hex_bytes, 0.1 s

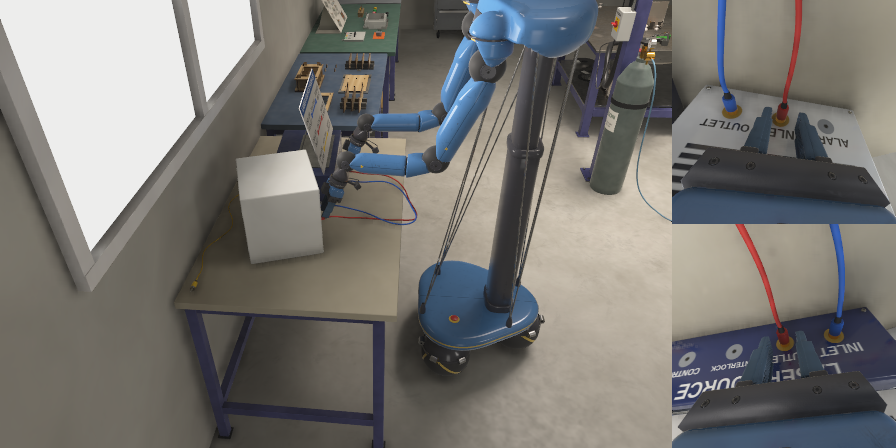R -11 1184 2082, -42 91 3, -8 0 -100, 34. L -92 1183 1737, -40 91 -7, 19 1 -98, 34. Base. Camera 1269, -2 58 81, 100 4 0

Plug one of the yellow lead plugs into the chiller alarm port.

89082C7517F78197E4A2C87087274E7DE7FF7B2A2E800800800
